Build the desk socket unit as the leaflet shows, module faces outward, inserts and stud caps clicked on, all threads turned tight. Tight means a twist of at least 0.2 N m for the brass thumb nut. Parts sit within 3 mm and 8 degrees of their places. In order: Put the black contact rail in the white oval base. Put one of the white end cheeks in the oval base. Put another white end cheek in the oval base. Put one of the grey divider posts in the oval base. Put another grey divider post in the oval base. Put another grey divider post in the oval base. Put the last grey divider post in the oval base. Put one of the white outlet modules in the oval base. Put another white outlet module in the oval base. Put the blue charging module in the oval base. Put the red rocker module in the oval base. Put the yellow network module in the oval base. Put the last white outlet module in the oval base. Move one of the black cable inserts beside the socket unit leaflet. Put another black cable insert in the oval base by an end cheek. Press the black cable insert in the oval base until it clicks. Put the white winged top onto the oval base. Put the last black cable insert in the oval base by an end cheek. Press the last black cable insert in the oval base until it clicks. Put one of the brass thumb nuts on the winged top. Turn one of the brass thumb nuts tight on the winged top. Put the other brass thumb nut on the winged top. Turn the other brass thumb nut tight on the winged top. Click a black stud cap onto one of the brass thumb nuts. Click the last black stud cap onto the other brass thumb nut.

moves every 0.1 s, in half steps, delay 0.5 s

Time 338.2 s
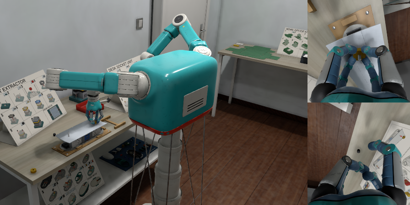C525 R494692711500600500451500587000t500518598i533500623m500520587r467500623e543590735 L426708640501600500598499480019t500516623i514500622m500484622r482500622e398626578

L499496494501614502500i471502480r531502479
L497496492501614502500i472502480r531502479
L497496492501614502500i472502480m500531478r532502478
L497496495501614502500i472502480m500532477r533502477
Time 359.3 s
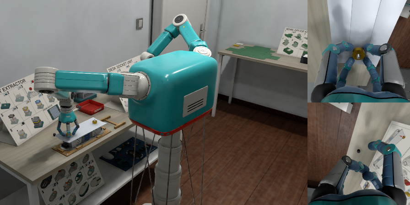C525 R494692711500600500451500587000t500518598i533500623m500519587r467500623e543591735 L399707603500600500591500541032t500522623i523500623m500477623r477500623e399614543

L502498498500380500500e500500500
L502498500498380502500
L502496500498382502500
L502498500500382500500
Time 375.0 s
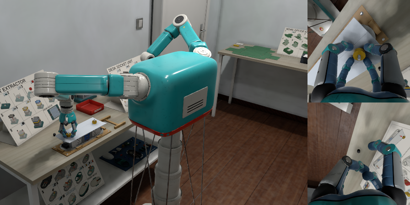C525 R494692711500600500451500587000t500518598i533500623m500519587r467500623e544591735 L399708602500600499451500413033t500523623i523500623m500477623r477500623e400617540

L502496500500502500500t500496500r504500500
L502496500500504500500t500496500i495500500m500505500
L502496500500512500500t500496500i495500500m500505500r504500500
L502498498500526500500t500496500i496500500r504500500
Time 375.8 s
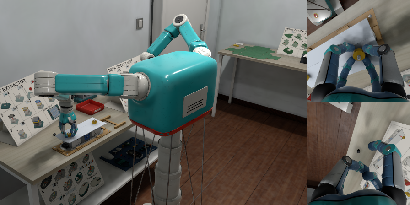C525 R494692711500600500451500587000t500518598i533500623m500519587r467500623e543591735 L399708602500600499468499405026t500519623i519500623m500480623r480500623e400617540

L502496500500620500500t500486492i480500488m500523487r524500486
L502496500500620498500t500482489i476500484m500527482r529500481e498492506
L504494500500620498500t500479486i472500480m500531478r533500477
L504496500500620500500t500477485i470500478m500533475r535500474
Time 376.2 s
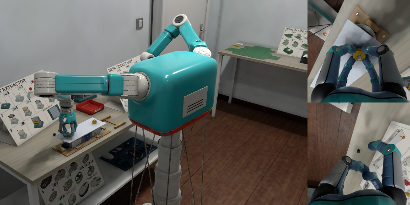C525 R494692711500600500451500587000t500518598i533500623m500519587r467500623e543591735 L399708602500600500424500435021t500517622i515500621m500483622r481500622e400617540

L504496500502620500500i471500478
L506494500502620498500
L506494498500620498500e500492504
L506496498500620500500
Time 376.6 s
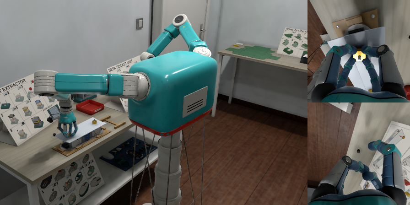C525 R494692711500600500451500587000t500518598i533500623m500519587r467500623e543591735 L399708602500600499402501519019t500516622i514500621m500484622r482500622e400616541

L506496498500620500500
L506496496500620498500i472500479m499532476
L504496496500620498500e500494502
L504498496500620500500
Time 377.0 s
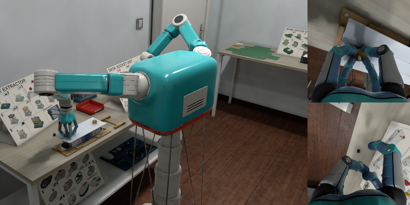C525 R494692711500600500451500587000t500518598i533500623m500519587r467500623e543591735 L399708602500600500453500588018t500516621i513500621m500484622r482500622e400616541

L504498494500620500500m499532476
L504496492498620500500i472500480m499532476e500494502
L502496492498620500500m498532476e500492502
L502496494500620500500m498532476e500494502
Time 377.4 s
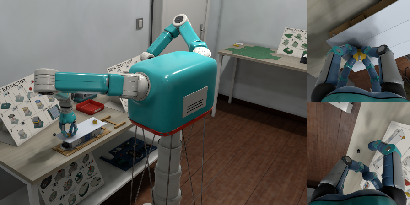C525 R494692711500600500451500587000t500518598i533500623m500520587r467500623e544591735 L399708603500600500540500592018t500516621i513500621m500484622r482500622e400615542

L500496492500618498500m498532476
L500496492500618500500m498532476
L500496494500620500500m498532477
L500496492498620500500i472501480m498532477e500494502
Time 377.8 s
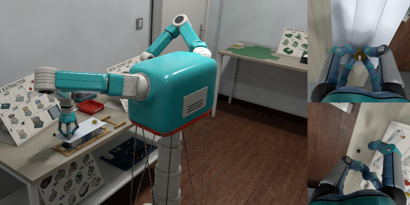C525 R494692711500600500451500587000t500518598i533500623m500519587r467500623e544591735 L399708603500600500596500526019t500516621i513500621m500484622r482500622e400614542

L498496494498620500500t499478486i472501480m498532477e498492508
L498496494500612500500m498532476
L498496494500570500500t499479486i473501481m498532477r534501475
Li473501481m498531477
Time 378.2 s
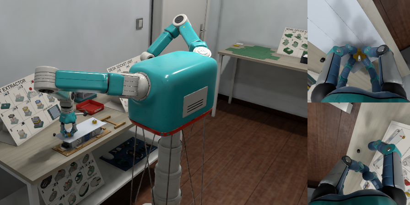C525 R494692711500600500451500587000t500518598i533500623m500519587r467500623e543591735 L400708603500600500581500442019t500516621i514500621m500484622r482500622e400613543

Lm497531477r533501475
L498494496500500500500i474501482m497531478r534501475
Li474501482m497531478
Li474501482m497531477
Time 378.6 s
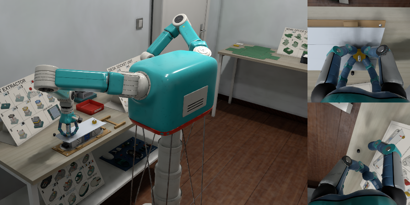C525 R494692711500600500451500587000t500518598i533500623m500519587r467500623e543590735 L400708602501600500512500401019t500515621i514500621m500484622r482500622e399613544

Lt499484490i479501487m498525484r527500482
Lt500494497i492500496m499509496r510500495
L498494496500494502500t500501500i501500500m500499500r499500500
L498496496500486502500t500502500i502500500m500498500r498500500
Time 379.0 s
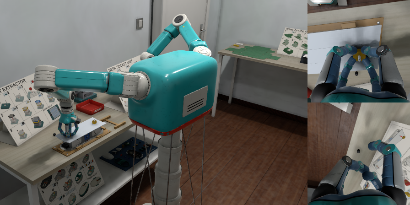C525 R494692711500600500451500587000t500518598i533500623m500519587r467500623e543591735 L400708602501600500506500400019t500515621i514500621m500484622r482500622e399613544

L498496498500474500500t500503500i503500500m500498500r497500500
L500496498498438500500
L500498498498402500500m500499499r499500500
L502498498500386500500i500500499e500500502
L500496498500384502500
L500496500498384502500
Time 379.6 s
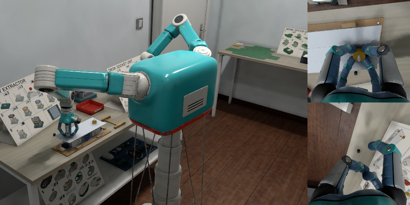C525 R494692711500600500451500587000t500518598i533500623m500520587r467500623e543590735 L400708602500600500511500401023t500517622i516500622m500481623r480500622e399613543

L500498500500384500500
L500498498500384500500e502502496
L502498498500384502500
L502496498498384502500i498500500
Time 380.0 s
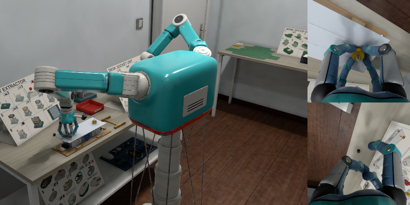C525 R494692711500600500451500587000t500518598i533500623m500519587r467500623e543590735 L400708602501600499567499426028t500519622i518500622m500479622r478500622e399613543

L502496498500382500500i497500499
L502498498500384500500e500500498
L502498498500384500500i496500499
L502498500500384502500
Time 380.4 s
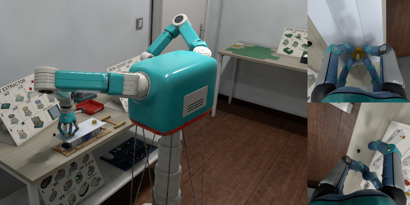C525 R494692711500600500451500587000t500518598i533500623m500519587r467500623e543591735 L399708602501600500600499503027t500519622i519500621m500479622r478500622e400614542

L502498498498384502500e500502498
L502498498498384500500
L502498500500384500500i496500499
L502498498500384500500i496500498e500502498
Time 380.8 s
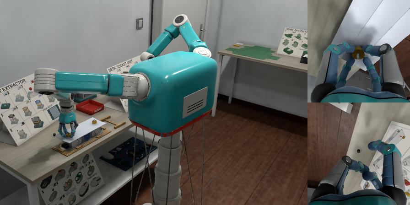C525 R494692711500600500451500587000t500518598i533500623m500519587r467500623e544591735 L399708602500600499562500578027t500519622i520500622m500479622r478500622e400614542

L502496498500384502500
L502498500500382502500
L502498500500382500500t500499499e500504500
L502496500500384500500i498500499
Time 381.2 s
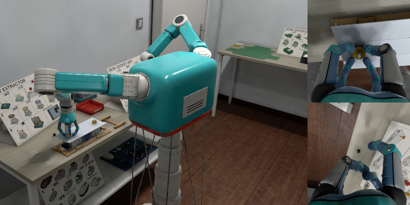C525 R494692711500600500452500587000t500518598i533500623m500519587r467500623e544591735 L399708602500600499481501598028t500520622i518500622m500479622r478500622e400615542

L502496500498384500500
L502498500498384500500
L500498500500392502500i499500500e500502500
L500498500500432502500
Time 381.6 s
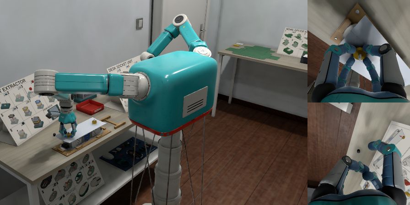C525 R494692711500600500451500587000t500518598i533500623m500519587r467500623e543591735 L399708602500600500412500548028t500520622i517500621m500479622r478500622e400616541

L502496500500474500500
Li500500499
Li500500499
Lt500500502i504500502m500501501r502500501
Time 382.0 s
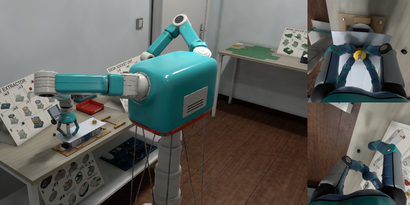C525 R494692711500600500451500587000t500518598i533500623m500519587r467500623e543591735 L400708602501600499407500464028t500520621i516500620m500479622r478500622e400617540

L500498498500502500500t500494502i505500503m500507501r503500501
L500498498500504500500t500499501m500503501r504500500
L500498498500512500500t500496500m500504500r505500500
L502498500500526500500t500494497i491500497m500509496r509500496
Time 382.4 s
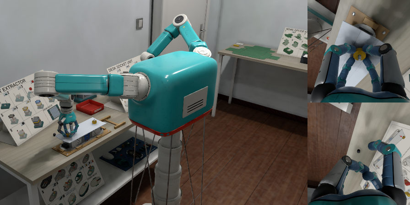C525 R494692711500600500451500587000t500518598i533500623m500520587r467500623e544591735 L400708602500600499422500437027t500520621i517500621m500479622r478500622e400617541

L502498498500562500500t500482490i474500486m500525485r525500485
L502498498500598500500t500477485i468500478m500532477r532500477
L502496498500614500500t500476484i472500480m500533476r532500477e500494502
L502496498502616500500t500474482i470500477m500535472r535500473
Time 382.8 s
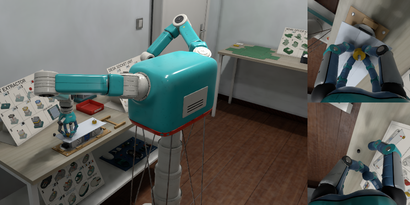C525 R494692711500600500451500587000t500518598i533500623m500519587r467500623e544591735 L399708602500600499421500439023t500517623i521500623m500481623r480500623e400617540

L504496498502618498500t500472479i467500472m500538467r538500468
L504494498500618498500t500471477i465500470m500539465r539500466e498492508
L504494498500618500500
L504496498502618500500t500471478i466500471
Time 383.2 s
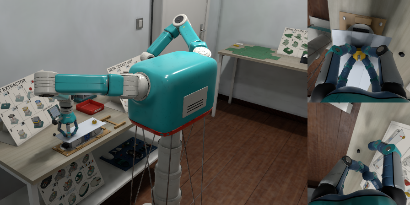C525 R494692711500600500451500587000t500518598i533500623m500519587r467500623e544591735 L399708602500600499402500478019t500516622i515500621m500483622r482500622e400617541

L504496498500618500500
L504496498500618500500e500494502
L504496498500618498500
L504494496500616498500
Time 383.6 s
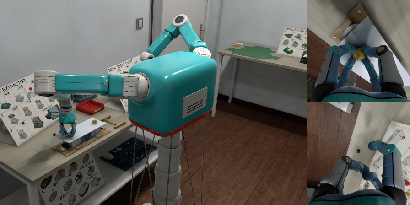C525 R494692711500600500451500587000t500518598i533500623m500519587r467500623e544591735 L399708602501600499421501561018t500515622i515500621m500484622r483500622e400616541

L504496496500616500500e500494500
L504496496500618500500
L504496496500618498500
L502496496500610498500
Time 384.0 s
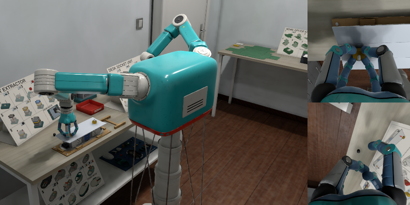C525 R494692711500600500451500587000t500518598i533500623m500519587r467500623e543591735 L399708602500600500497500600018t500515622i515500620m500484622r483500622e400615542

L502496496500570500500e500494500
L502496496500526500500
hold
hold
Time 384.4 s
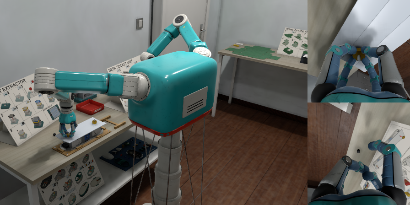C525 R494692711500600500451500587000t500518598i533500623m500519587r467500623e544591735 L399708602500600499574501567018t500515622i515500621m500484622r483500622e399614543

L502494496500546500500
L502496494500584500500
L502496496500564500500
L502494496500524500500r538500467
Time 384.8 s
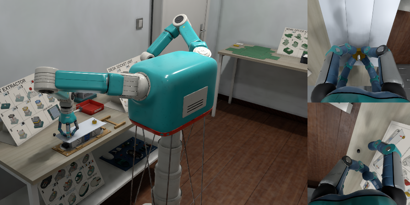C525 R494692711500600500451500587000t500518598i533500623m500519587r467500623e543591735 L399708603500600499598500520018t500515622i515500621m500484622r483500622e399614543

hold
hold
L502496496500548500500e500492502
L502496496500586500500
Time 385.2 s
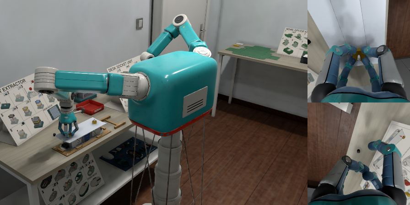C525 R494692711500600500451500587000t500518598i533500623m500520587r467500623e543591735 L399708603500600499599500489018t500515622i515500621m500484622r484500622e399614543

L502494496500564500500
L502494494500526500500
Li467500472m500539464
hold
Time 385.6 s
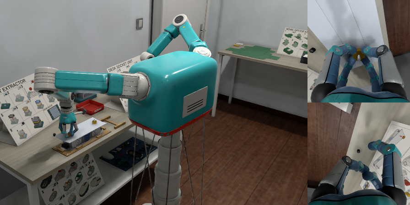C525 R494692711500600500451500587000t500518598i533500623m500519587r467500623e543591735 L399708603500600499598500479018t500515622i515500621m500484622r483500622e399614543

L500496494500508500500
L500496494500546500500
L500494494500580500500
L500494494500562500500
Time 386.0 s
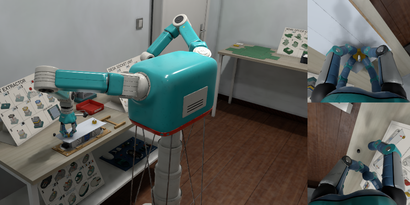C525 R494692711500600500451500587000t500518598i533500623m500519587r467500623e543591735 L400708603500600500581500441018t500515622i514500620m500484622r483500622e399613543

L498496494500526500500i468500474m499539464r540500466
hold
hold
Lt500478485i474500482m499533475r533500476
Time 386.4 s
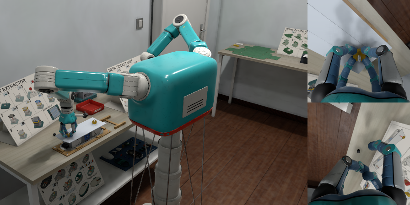C525 R494692711500600500451500587000t500518598i533500623m500519587r467500623e543591735 L400708603500600500571500430018t500515622i514500620m500484622r482500622e399613543

Lt500492496i490500495m500513494r513500494
Lt500501500i501500500m500499500r499500500
Lt500502500i502500500m500499500r499500500
L498496496t500503500i502500500m500498500r498500500
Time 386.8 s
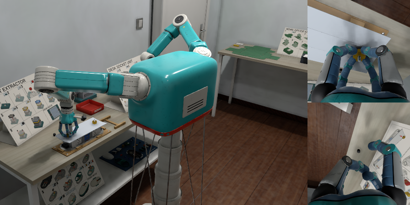C525 R494692711500600500451500587000t500518598i533500623m500519587r467500623e543591735 L400708602501600500550500413018t500515621i513500620m500483622r482500622e399613543

hold
Li500500499m500500499
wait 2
Li499500499
Li498500499
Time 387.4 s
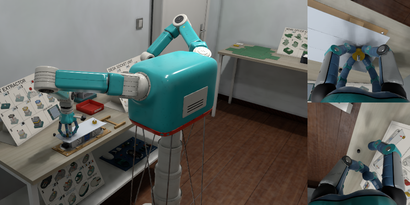C525 R494692711500600500451500587000t500518598i533500623m500519587r467500623e543591735 L400708602500600500549500413025t500518622i517500621m500480623r480500623e400613543

L500488498
L500474498
L502452500
L502440500t500501500i501500501m500499500
L500458500t500503501i504500502r499500500e506478496
L500484500t500503501i505500502m500498501
Lt500503501i504500502
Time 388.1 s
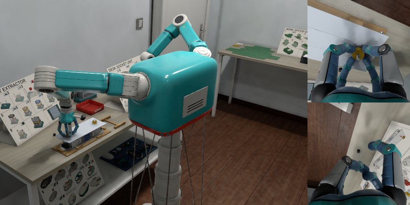C525 R494692711500600500451500587000t500518598i533500623m500519587r467500623e543591735 L399707602500600500549499413026t500519622i518500621m500479622r479500623e400613543

Lr499500500
L498496502i502500501
L483486517500490500500
L462478538500478500500
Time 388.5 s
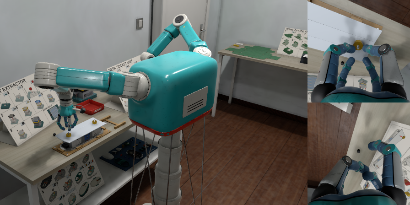C525 R494692711500600500451500587000t500518598i533500623m500519587r467500623e543591735 L399698602500600500549500413028t500520622i519500621m500479622r478500623e401608540

L441474560500466500500
L428480572500458500500
L426508574500454502500
L430542570500454502500e487534587
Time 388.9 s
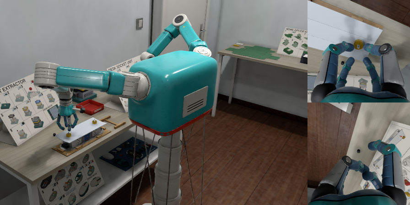C525 R494692711500600500451500587000t500518598i533500623m500519587r467500623e543591735 L399698603501600500550499413031t500522623i522500623m500478623r478500623e401608540

L438562564500458502500
L445568555500464502500
L468564534502476502500
L489552511502490502500
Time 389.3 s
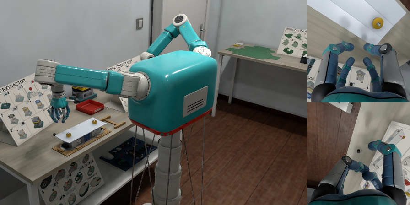C525 R494692711500600500451500587000t500518598i533500623m500520587r467500623e543591735 L385694616501600500571499430031t500522623i522500623m500478623r477500623e399609550

L500528498
hold
hold
hold
